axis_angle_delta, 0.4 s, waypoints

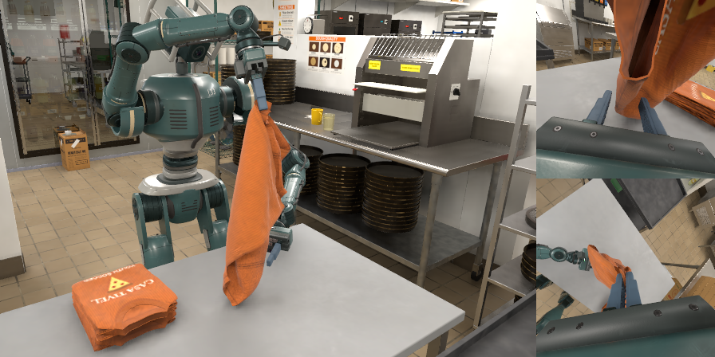R 588 -36 513, 43 0 -90, 83 -41 39, 4. L 595 -42 109, 57 -79 -23, -81 -59 0, 48. Base. Camera 1443 -591 675, -79 53 -32, 55 83 2

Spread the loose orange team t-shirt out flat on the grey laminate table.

right position: 0.0 0.0 0.0; rotation: 0.46 -0.08 -0.89 0.1; gripper: 0.1
left position: 0.2 -0.4 -0.1; rotation: 0.53 -0.29 0.79 0.2
base: 0.0 0.0 0.0
